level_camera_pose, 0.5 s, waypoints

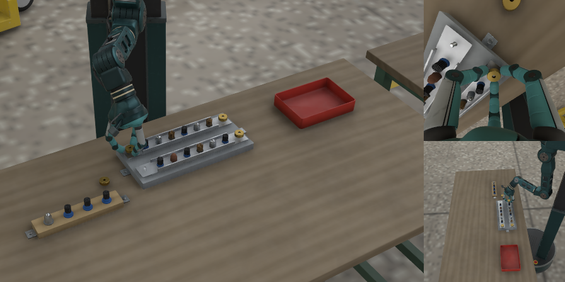R -172 1186 1442, 0 100 1, -68 -1 74, 27, tips 0 -22 152, 18 11 152, -20 11 152. Base. Camera 1229, 2 63 78, 100 -4 0
R457797610500600501432499574027t500500500i500500500m500500500 B500500500

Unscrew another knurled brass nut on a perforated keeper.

R457797610500600500461500592006t500506500i494497500m506497499
